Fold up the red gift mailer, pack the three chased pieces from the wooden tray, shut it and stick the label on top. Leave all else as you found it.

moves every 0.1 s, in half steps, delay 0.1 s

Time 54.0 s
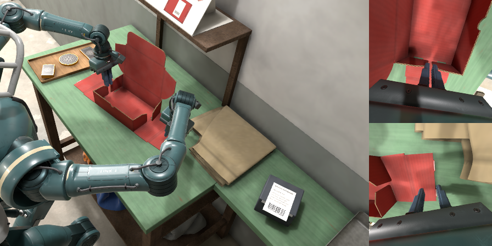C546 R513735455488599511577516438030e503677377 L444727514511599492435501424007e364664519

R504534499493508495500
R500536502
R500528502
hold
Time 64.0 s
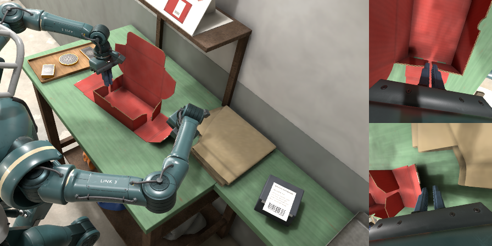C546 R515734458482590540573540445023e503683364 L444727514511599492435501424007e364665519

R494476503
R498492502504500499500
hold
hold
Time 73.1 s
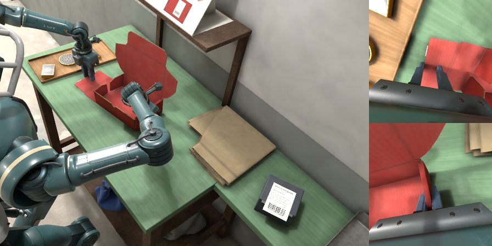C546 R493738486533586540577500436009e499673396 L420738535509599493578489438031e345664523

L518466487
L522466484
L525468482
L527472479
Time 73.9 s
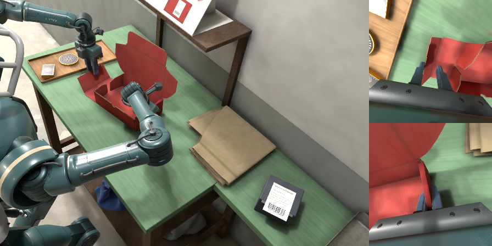C546 R493738486532586540577500436009e499673396 L426725531509599493578489438020e347659521

L441510548498500490500
L439540550496500488500
L459570535496500490500
L484580515498500490500
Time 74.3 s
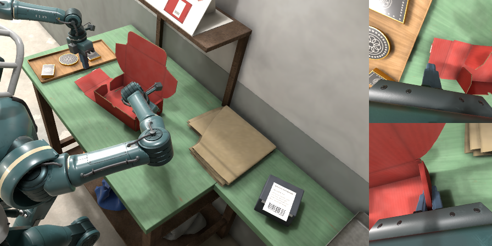C546 R493738486532586540577500436009e499673396 L415730540516598492577482439000e334664523

L508560497499500492500
L518528487499500492500
L520496487497500484500
L514480490496498474514
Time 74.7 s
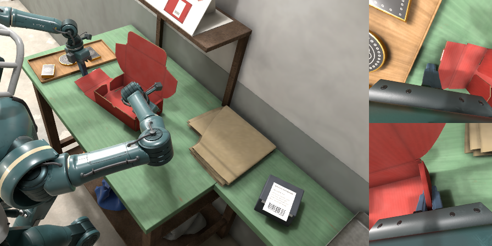C546 R493738486532586540577500436009e499673396 L416740538523597491575477438000e332668524

L509472492497498470500
L508468487501500469530
L508464485504500475500
L506464489505498481500
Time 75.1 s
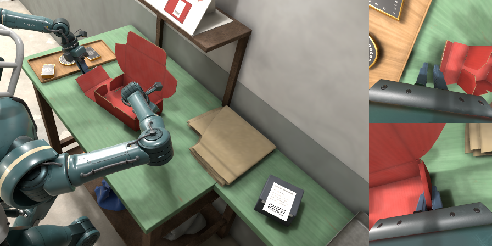C546 R493738486532586540577500437009e499673396 L417732536544589491569460439028e321671522

L505476493504498489500
hold
hold
hold
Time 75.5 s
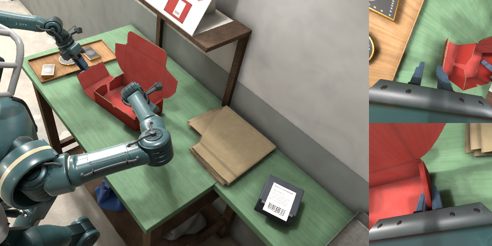C546 R493738486532586540577501437009e499674396 L418729535549587494567458439031e319670521

L507482495506498497524
L516460487512496496500e497474492
L535448478512498496500e517464495
R504520501505502493500 L552454473
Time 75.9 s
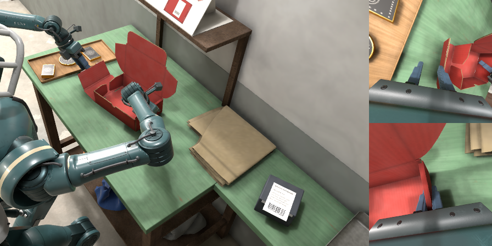C546 R493738486532586540578501437009e499674396 L420723533551586499568460438046e320666520

L560464470502500500500
L560474472502498498500
L562484472504498497500
L563496474504498497500
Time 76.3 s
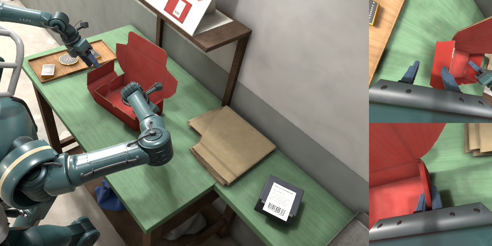C546 R493738486533586539577500436009e499673396 L433716526552586502567460437055e330661521

L561506474503500493500
L559516476500500490500e545494501
L555530477498500488500
L549538480498500490500
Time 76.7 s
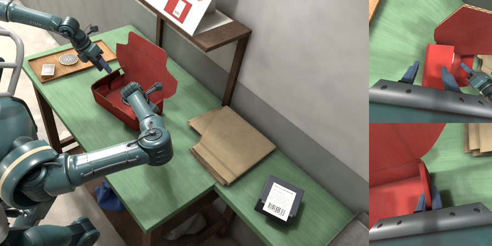C546 R493738486533586539577500436009e499673396 L444717521556583502565457437055e340659521

L536536486504498499500
L525530492513494508500
L515528495519494515500
L508530499519494519497
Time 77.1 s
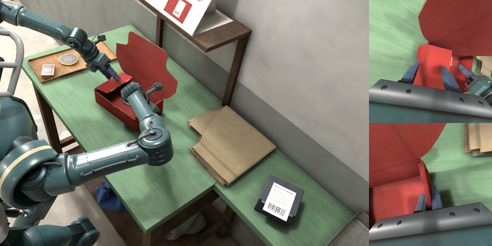C546 R493738486533586539577500436009e499673396 L451723517556583507566461436055e349657520

L506532501520492521497
L503532504520492521494
L501532504515494518500
L495532507513496516489
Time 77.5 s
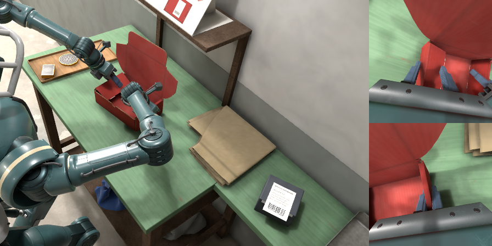C546 R493738486533586539577500436009e499673396 L452730517542588522574481436048e360654516

L493530509510496514500
L492528511510496514486
L492524511512496514500
L490520514516494514483e521506494
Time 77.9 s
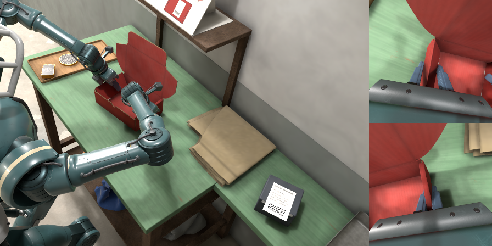C546 R493738486533586539577500436009e499673396 L450734518533589531577494436026e366653514

L490514516515496506500e507514503
L491506518514498498480e493514509
L497500519513498494500
L501496518511498492500
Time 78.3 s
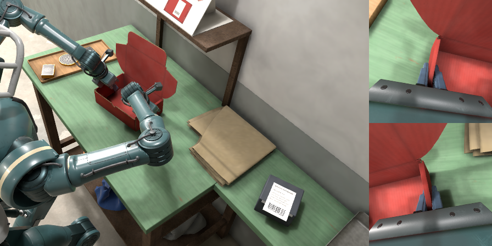C546 R493738487533586540577500436009e499673396 L449736520531587539578500437008e366655515

L502498514509498494500
hold
hold
hold
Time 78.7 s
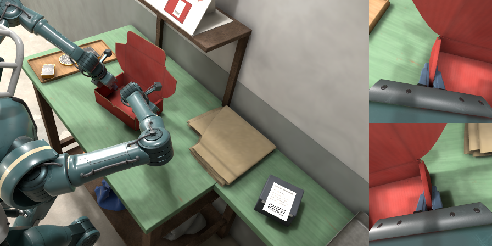C546 R493737487533585541577500436009e499673396 L449735520533585540578500437008e366655515

hold
hold
L502502512505498495508
L502508512
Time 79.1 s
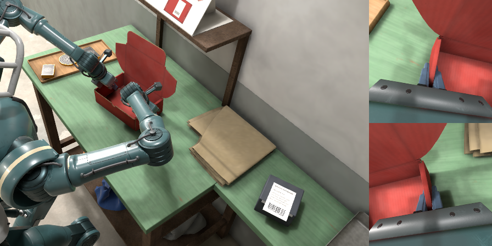C546 R493737487533585541577500436009e499673396 L449735520533585541578500437008e366655515

L502516512
L500524510504498499508e503520508
L500536510e501538516
L498548511
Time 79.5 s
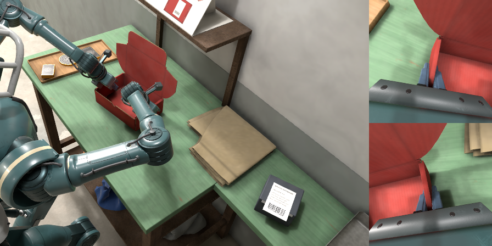C546 R493738487533586539577500436009e499674397 L449736521534584542578500437009e365658516

L498548511
L498544511504498499508
hold
hold
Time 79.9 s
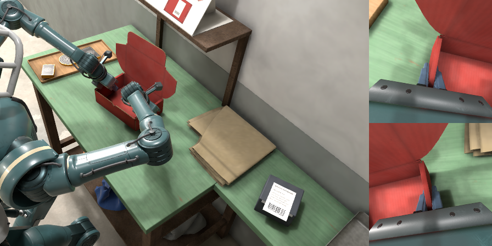C546 R493738487533586539577500436009e499674397 L449737520533586540578499437009e365659517

hold
hold
hold
R501530506507496495500
R497540509
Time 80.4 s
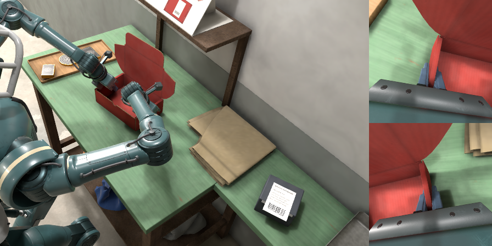C546 R493738487533586540577500436009e499674397 L449737520533586539578499437009e365659517

R497542509
R499542508507494495500
R499542508
hold
R499538508507494495515 L502534512508498497514
